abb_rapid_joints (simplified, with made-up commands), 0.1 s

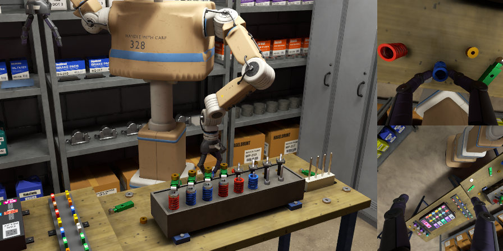R joints -12 146 31 111 -71 53 53, 312 -356 1362, 0 0 -100, 0 100 0, 126, tips 0 -74 146, 0 74 147. L joints 59 36 -125 107 -42 -39 -66, 190 262 848, 0 0 -100, 78 -63 0, 31, tips 0 24 146, 0 -23 147. Torso joints 703. Base. Camera 1574 528 1582, -91 -23 -35, -25 97 0
T_ROB_R: MoveAbsJ [-11.8,146.4,31.1,110.8,-71.3,53.0,52.8], v10, fine, tool0;
T_ROB_R: g_MoveTo 126.1;
T_ROB_R: Set_thumb [0.0,-74.4,146.1];
T_ROB_R: Set_index [0.0,73.6,146.7];
T_ROB_L: MoveAbsJ [58.6,35.8,-124.8,107.1,-42.4,-38.7,-66.5], v10, fine, tool0;
T_ROB_L: g_MoveTo 30.6;
T_ROB_L: Set_thumb [0.0,24.1,145.8];
T_ROB_L: Set_index [0.0,-23.1,146.5];
Set_torso [702.8];
Set_base [0.0,0.0,0.0];

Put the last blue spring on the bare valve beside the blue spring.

T_ROB_L: g_MoveTo 12.8;
T_ROB_L: Set_thumb [0.0,13.1,141.9];
T_ROB_L: Set_index [0.0,-5.0,140.7];
Set_base [0.0,-0.1,0.0];
